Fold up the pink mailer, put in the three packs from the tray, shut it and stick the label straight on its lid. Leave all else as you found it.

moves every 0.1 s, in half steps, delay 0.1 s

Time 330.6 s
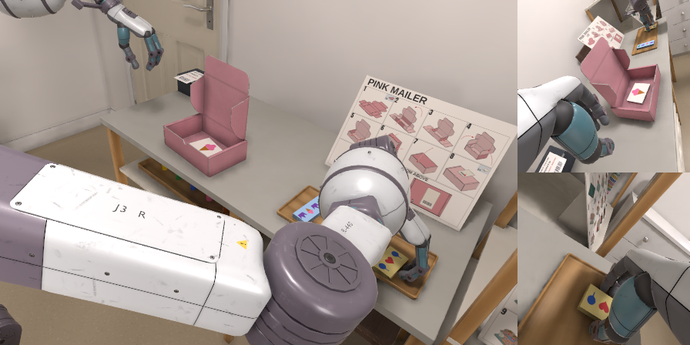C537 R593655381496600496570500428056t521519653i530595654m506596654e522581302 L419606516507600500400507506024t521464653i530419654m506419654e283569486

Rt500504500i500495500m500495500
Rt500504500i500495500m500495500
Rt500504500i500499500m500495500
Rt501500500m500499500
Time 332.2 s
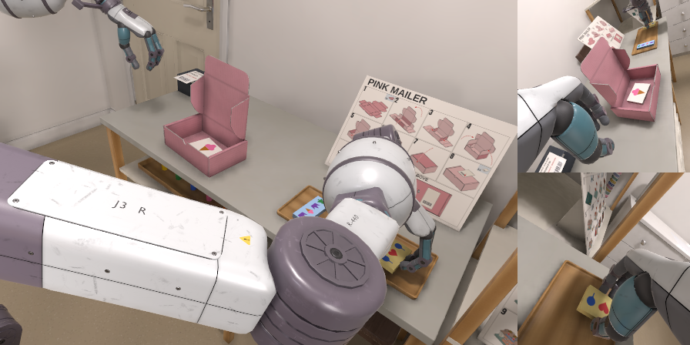C537 R593647381496600496571500429045t522524653i530589654m506589655e523578301 L419606516507600500400507506024t521464653i530419654m506419654e283569486

R468440521498472500500
R457470525498464502500
R453488529500460502500
R453492529500460502500
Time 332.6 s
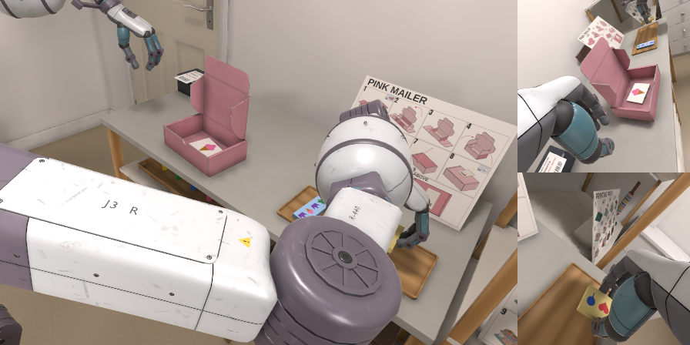C537 R587636385497600495582499443045t522524653i530589654m506589655e524573296 L419606516507600500400507506024t521464653i530419654m506419654e283569486

R450494531500460502500
R452490531500460502500
R453490529500460502500e498486478
R453492529500460502500e498486478
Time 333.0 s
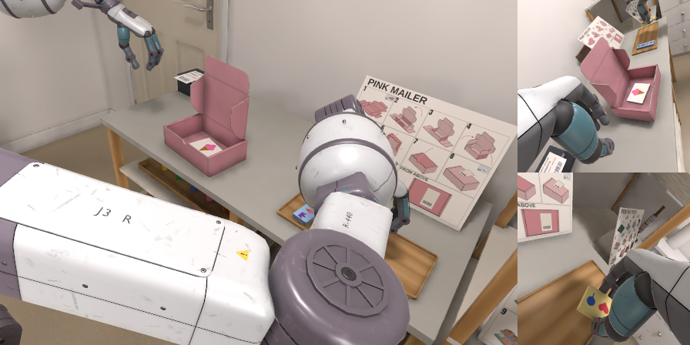C537 R576634392499600493596499473045t522524653i530589654m506589655e523572291 L419606516507600500400507506024t521464653i530419654m506419654e283569486

R453490529500460502500e498488480
R451494529500460502500e498494482
R450490531500460502500e498492480
R451492529500460502500
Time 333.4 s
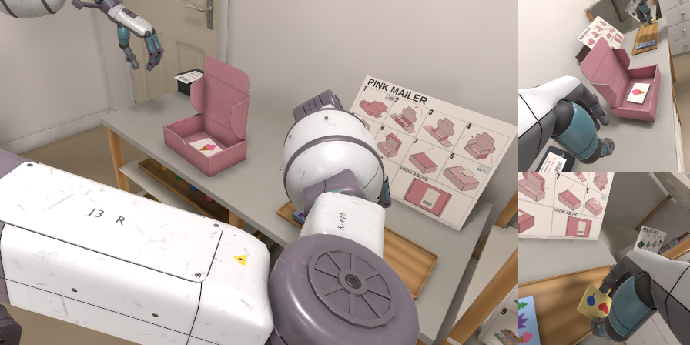C537 R566632398501600492600499501045t522524653i530589654m506589655e523570287 L419606516507600500400507506024t521464653i530419654m506419654e283568486

R453490529500460502500
R453492529500460502500
R453494529500460500500
R453496529500460500500
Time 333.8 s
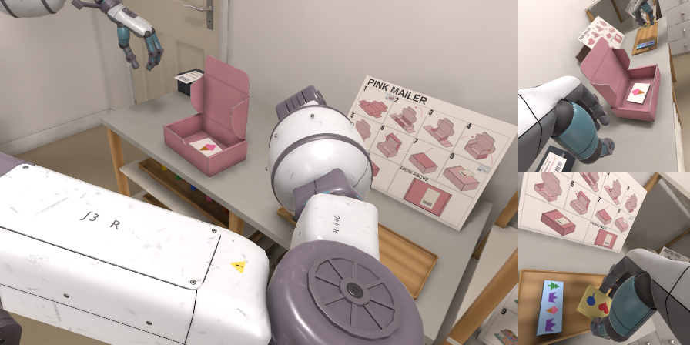C537 R556631404503600492595500530045t522524653i530589654m506589655e523569284 L419606516507600500400507506024t521464653i530419654m506419654e283569486

R451496529500460500500
R451496529500458502500e501488494
R453498529500460500500
R453498529502460500500
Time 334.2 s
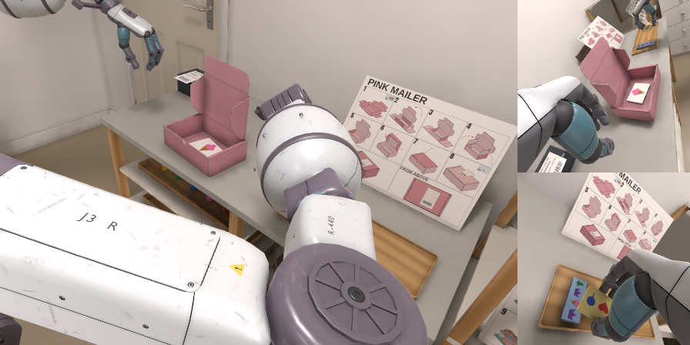C537 R546630410506600492582500557045t522524653i530589654m506589655e523568283 L419606516507600500400507506024t521464653i530419654m506419654e283569486

R453500529502460500500
R453500527500460500500
R453500527500460500500
R453500529500460502500
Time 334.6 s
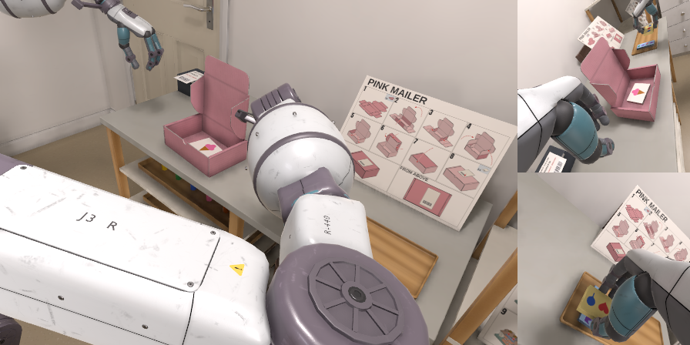C537 R536630416509599494563499578045t522524653i530589654m506589655e523568282 L419606516507600500400507506024t521464653i530419654m506419654e283569486

R453500529500460500500
R455500527500462500500
R470500517500476500500
R489498507502490502500
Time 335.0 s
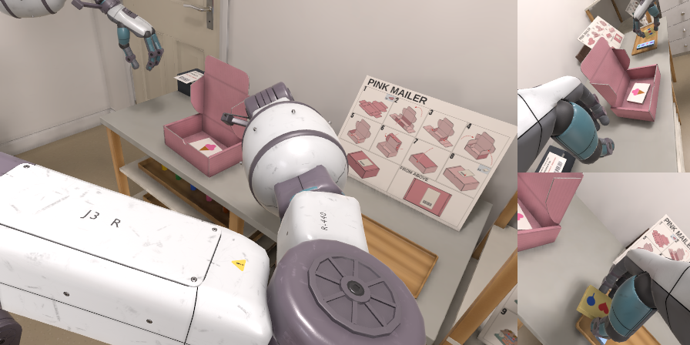C537 R527630422511599496540499592045t522524653i530589654m506589655e523568284 L419606516507600500400507506024t521464653i530419654m506419654e283569486

hold
hold
R481502510500484500500e501496506
R461502522500468500500e504492517
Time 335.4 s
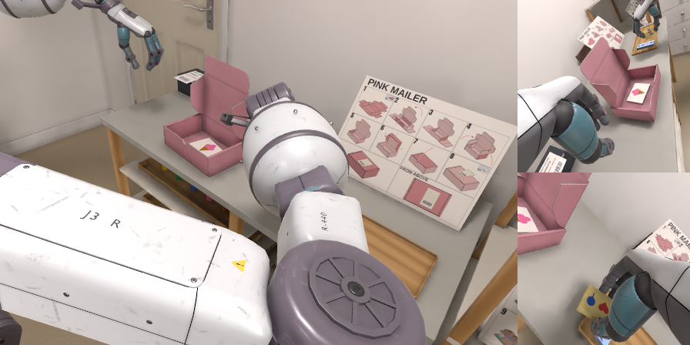C537 R526630422510599497537499593045t522524653i530589654m506589655e523568284 L419606516507600500400507506024t521464653i530419654m506419654e283569486

R451500529500460498500
R451500529500460500500
R453498529500460500500
R453498529500460500500
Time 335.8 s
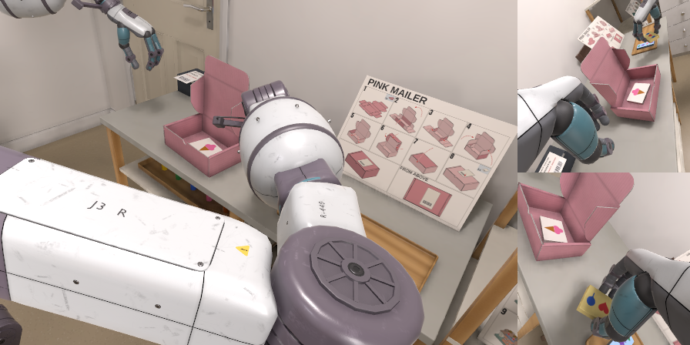C537 R516630428512599500510499600045t522524653i530589654m506589655e524568288 L419606516507600500400507506024t521464653i530419654m506419654e283569486

R453500529500458500500t500516497i499491498
R453500529500458500500
R453502527500460500500
R451502529500460500500
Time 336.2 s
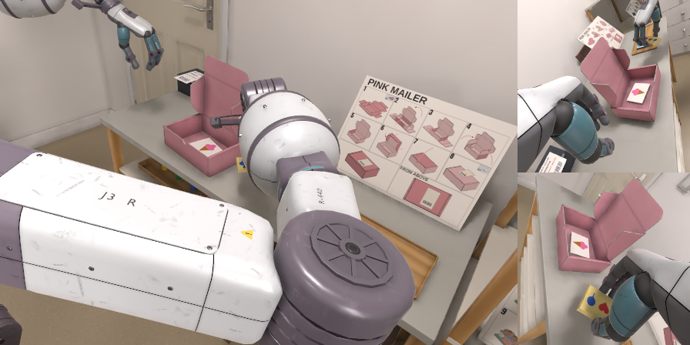C537 R507630434513599504480499598045t521524653i529589654m506589655e524569294 L419606516507600500400507506024t521464653i530419654m506419654e283569486

R451500529498460500500e503500545
R448500532498460500500e502500553
R441500544500462500500e501506563
R430502555500464500500e498516576
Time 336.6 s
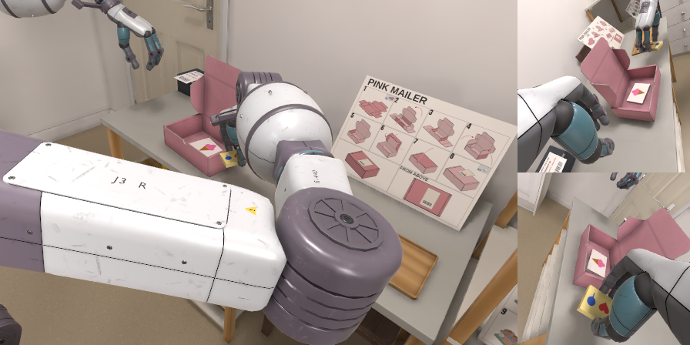C537 R496630440512599507453500588045t521524653i529589654m506589655e525569303 L419606516507600500400507506024t521464653i530419654m506419654e283568486

R424500566500476500500e494516588
R424500572500488500500e492512590
R423502574e488510591
R425500576e484510591
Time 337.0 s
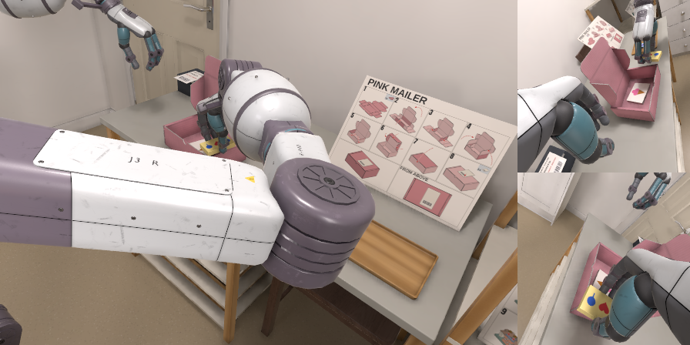C537 R481630454511599508440500580045t521524653i529589654m506589655e524572320 L419606516507600500400507506024t521464653i530419654m506419654e283569486

R433500579e480510592
R447508581e476512590
R475514582e475512580
R501522579e474514568
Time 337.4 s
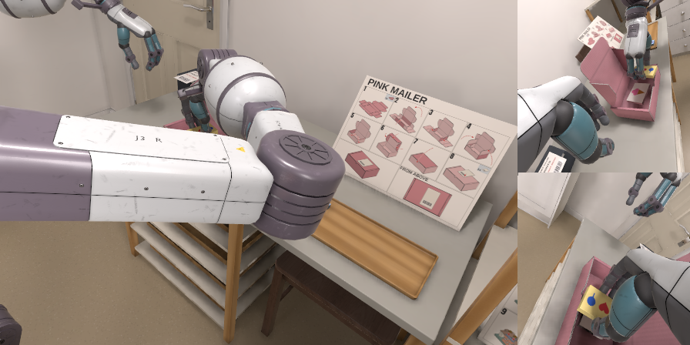C537 R468631471511599508440500580045t521524653i529589654m506589655e520574339 L419606516507600500400507506024t521464653i530419654m506419654e283569486

R515542562e479520548
R517560544
R514574522
R509572509
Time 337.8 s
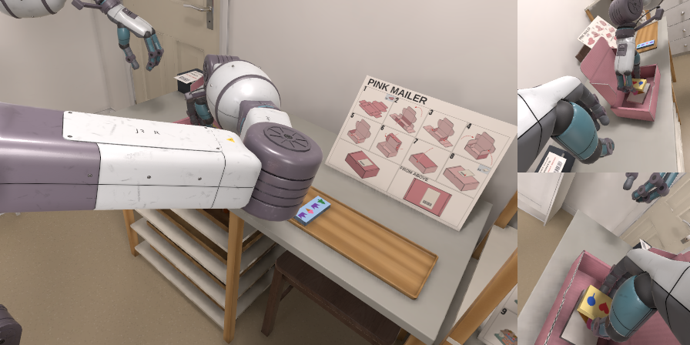C537 R471641483511599508441500580045t521524653i529589654m506589655e515578351 L419606516507600500400507506024t521464653i530419654m506419654e283569486

R504560500
R502538498
R502520498 L500500500
hold
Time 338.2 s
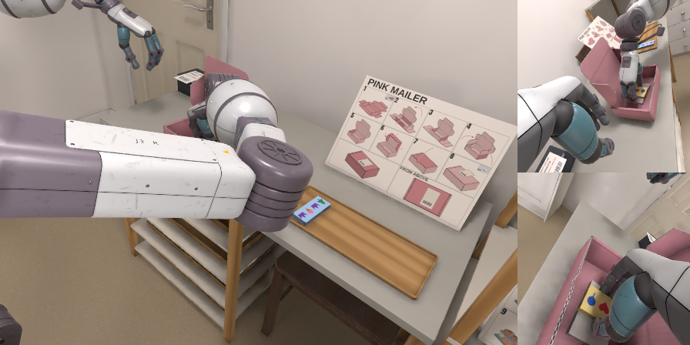C537 R471651483511599508441500580045t521524653i529589654m506589655e513585351 L419606516507600500400507506024t521464653i530419654m506419654e283569486

hold
Rt501512498i500493499m500496498
Rt500504500i500498500m500499500
Rt500499500i500501500m500501500
hold
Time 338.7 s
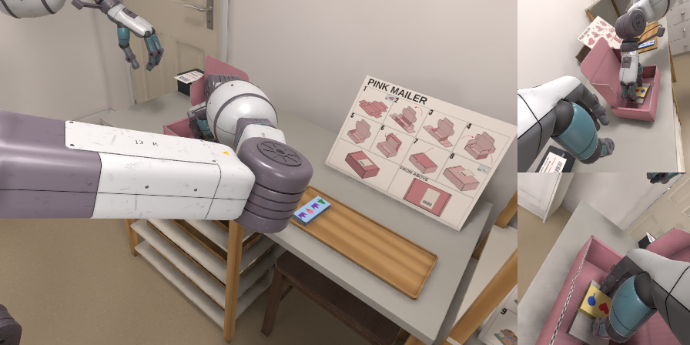C537 R471651483511599509441499580046t521523653i529589654m506590655e513585351 L419606516507600500400507506024t521464653i530419654m506419654e283569486

Ri500501500m500501500
Rt500500499i500502500m500501500
Rt500498500i500504500m500503500
Rt501494500i500509501m500508500
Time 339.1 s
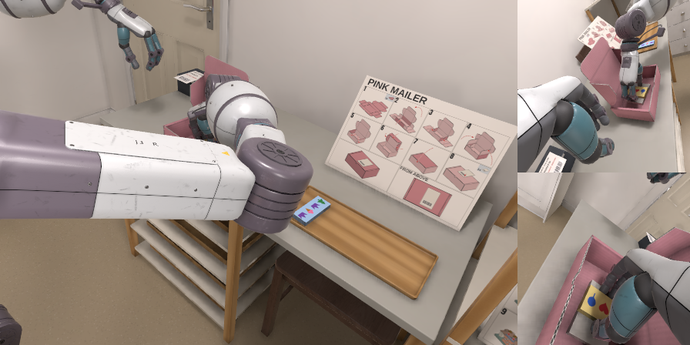C537 R471651483511599509441499580049t520521653i529589654m506591655e513585351 L419606516507600500400507506024t521464653i530419654m506419654e283569486

Rt501493500i500513501m500508500
Rt501496500i501513501
Rt500499500i501511500
Rt500501500
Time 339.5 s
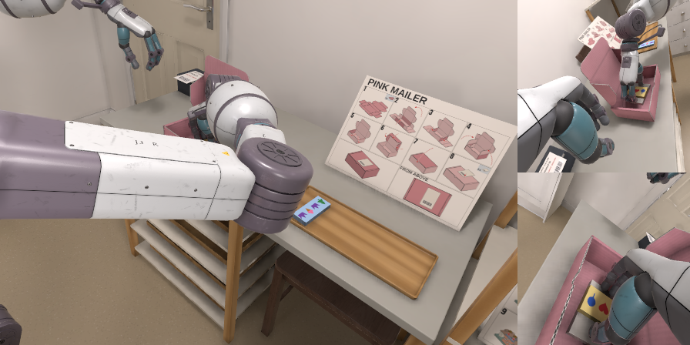C537 R471651483511599509441499580065t521515653i530601655m505599655e513585351 L419606516507600500400507506024t521464653i530419654m506419654e283569486

hold
Ri500496500
Ri500494500
Rt500502500
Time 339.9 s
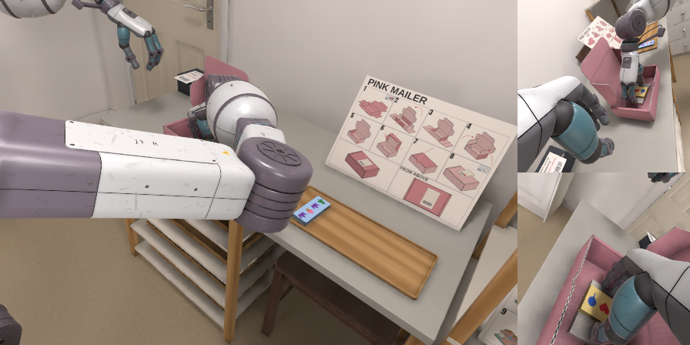C537 R471651483511599508441500580066t521515653i530603654m505599655e513585351 L419606516507600500400507506024t521464653i530419654m506419654e283569486

hold
R500496500i500499500m500499499
R500470500t501503500i500498500
R500438500t501507500i500496500m500497500e512464499
R502412498t501511500i500492500m500496500
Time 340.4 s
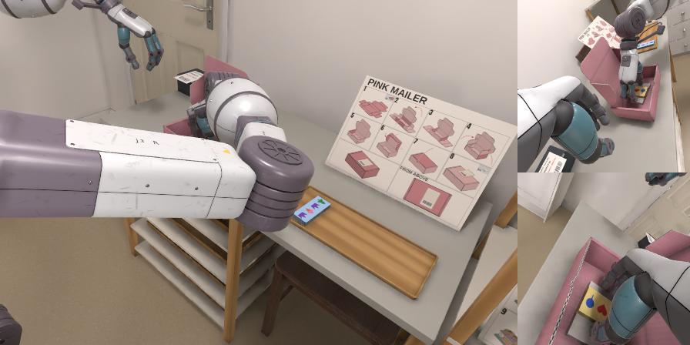C537 R471648483511599508441500581062t521518653i530601655m505598654e513584351 L419606516507600500400507506024t521464653i530419654m506419654e283569486

R501408488500498500500t501511499i500493500
R503424456500492500500t499495500i500501500m500502500
R509446422500488502500
R525466404500490502500e532480411
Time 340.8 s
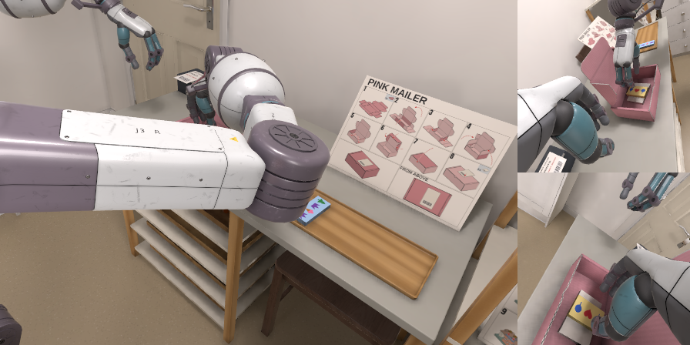C537 R472631477511599509438500578053t522523653i530596655m505597654e517576348 L419606516507600500400507506024t521464653i530419654m506419654e283569486

R539478400500494504500e529482403
R555488405498500504500e523488404
R566496413496504504500e519492403
R573498420496506504500e514490409
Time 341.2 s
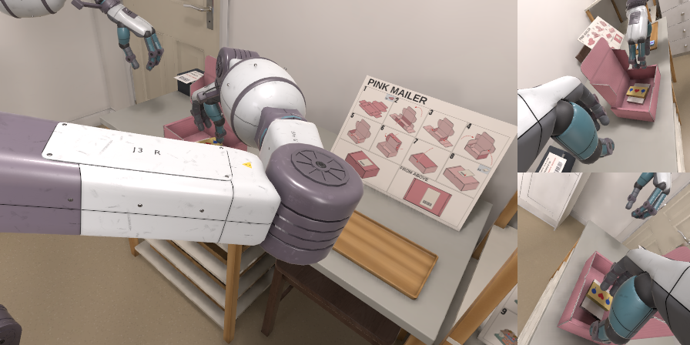C537 R480627458509599510436499577060t521518653i530598655m505598654e523572328 L419606516507600500400507506024t521464653i530419654m506419654e283569486

R579498422e510488411
R584498429498502504500e505488420
R590502436496500504500e503488436
R596504448496498504500
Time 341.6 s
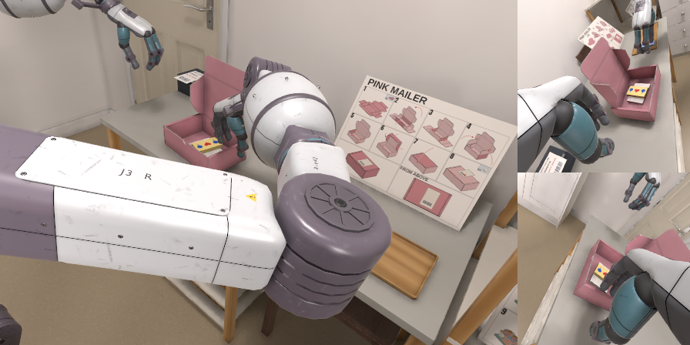C537 R497626442507599508438498578060t521518653i530598655m505598654e525570310 L419606516507600500400507506024t521464653i530419654m506419654e283569486

R599504457496494502500
R603502461496492502500
R603502461496492502500e500494482
R603504459496494502500e500494486
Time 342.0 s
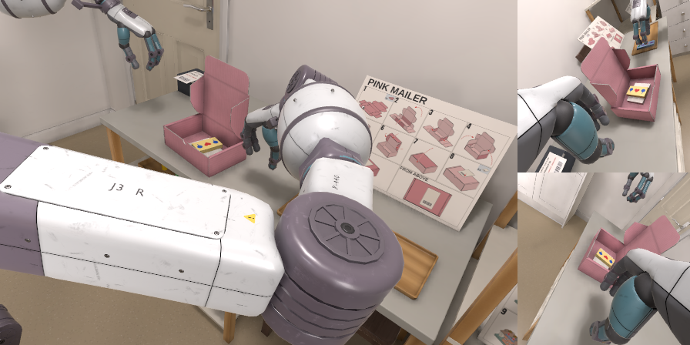C537 R517626433505600506434499575060t521518653i530598655m505598654e525570301 L419606516507600500400507506024t521464653i530419654m506419654e283569486

R603502459498494500500e501496492
R601502461496494500500e500498498
R599508461496494502500e501498506
R590520466496494502500
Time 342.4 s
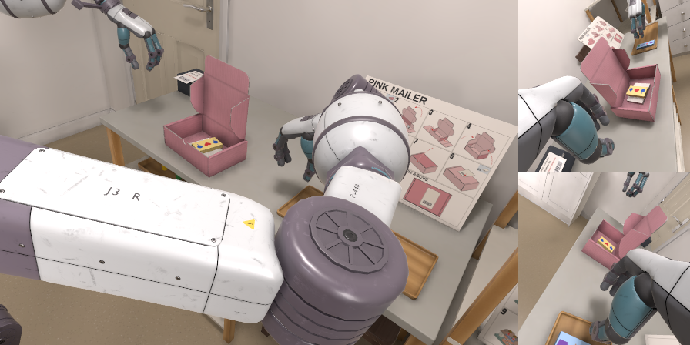C537 R538627425504600505431499572060t521518653i530598655m505598654e525569299 L419606516507600500400507506024t521464653i530419654m506419654e283569486

R576540470498494500500
R544558483
R517566494
R502546500498500498500
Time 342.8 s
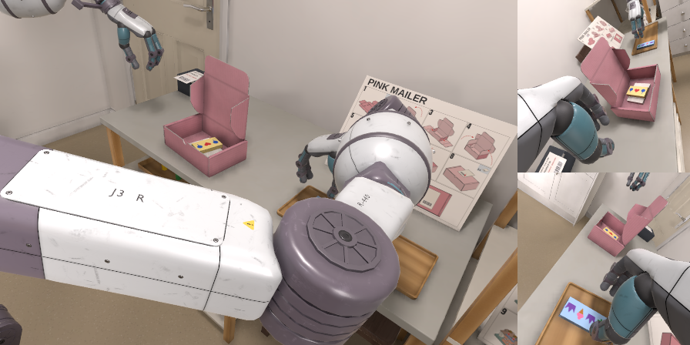C537 R551636419503600505428499570060t521518653i530598655m505598654e525572301 L419606516507600500400507506024t521464653i530419654m506419654e283569486

hold
hold
hold
hold
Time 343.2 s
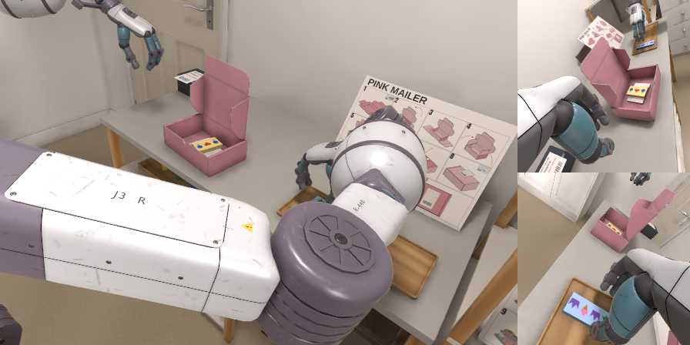C537 R551640419503600504428500570060t521518653i530598655m505598654e524574302 L419606516507600500400507506024t521464653i530419654m506419654e283569486

hold
R500528500e500504504
R498552500e497514508
R498562500e495520508
R500554500
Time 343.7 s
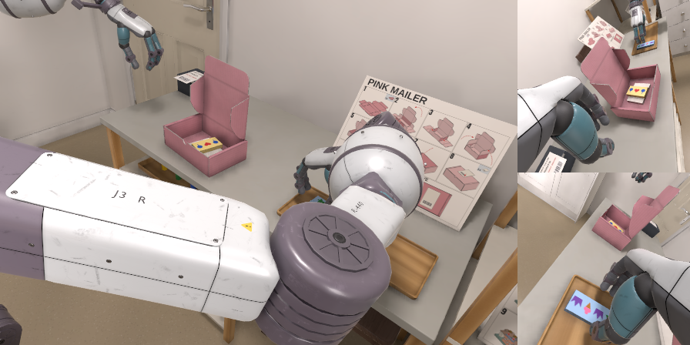C537 R551645419503600504428500570060t521518653i530598655m505598654e524575303 L419606516507600500400507506024t521464653i530419654m506419654e283569486

R502542500
R500530500
R500516500
hold
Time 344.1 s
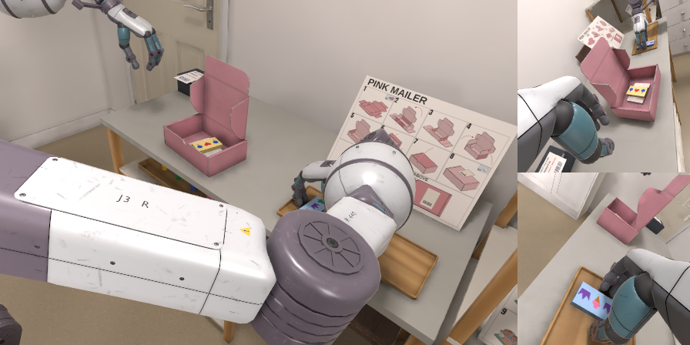C537 R551654420503600504428500570060t521518653i530598655m505598654e523579304 L419606516507600500400507506024t521464653i530419654m506419654e283569486

R500502500
hold
Rt500502500i500498500m500499500
Rt500506500i500495500m500495500
hold
Ri500495500m500495500
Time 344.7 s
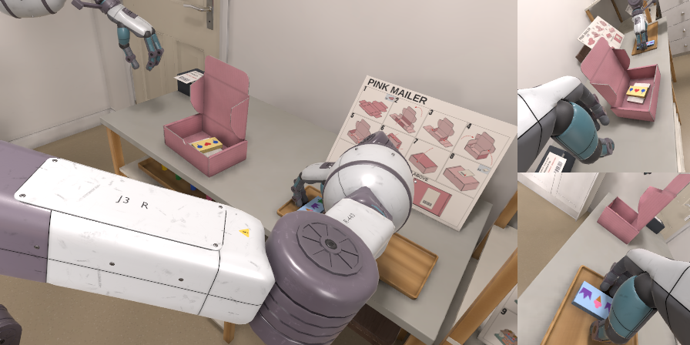C537 R551655420503600504429500570057t521520653i530597655m505597654e523579304 L419606516507600500400507506024t521464653i530419654m506419654e283569486

Rt500504500i500495500m500495500
Ri500495500
Rt500503500i500495500m500496500
Rt500504500i500495500m500495500
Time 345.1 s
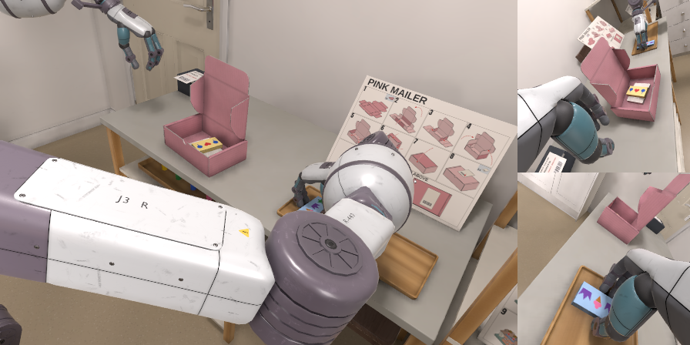C537 R551655420503600504429499570046t521525653i530592655m506590654e523579304 L419606516507600500400507506024t521464653i530419654m506419654e283569486

Rt500499500i500495500m501500500
Ri500495500m500501500
Rt500501500i500499500m500499500
Rt501508499i500497499m500497499
